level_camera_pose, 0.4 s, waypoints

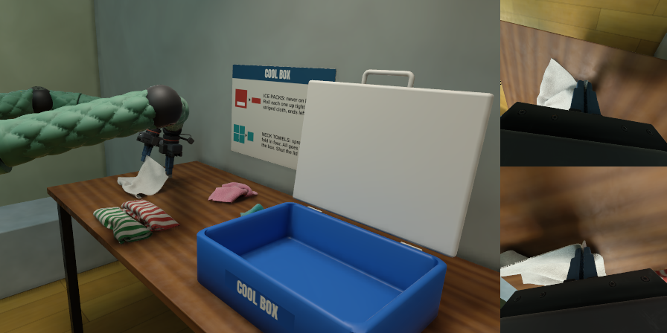R -324 451 1495, -9 99 -7, 66 0 -75, 3. L -473 450 1671, -28 93 -24, 70 37 61, 3. Camera 525, 1 27 96, 100 -3 0
R419613624491599493566500425003 L382613668472593476570537561003

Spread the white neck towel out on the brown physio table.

R422621627490599491566500424000 L385620671467590471568544559001
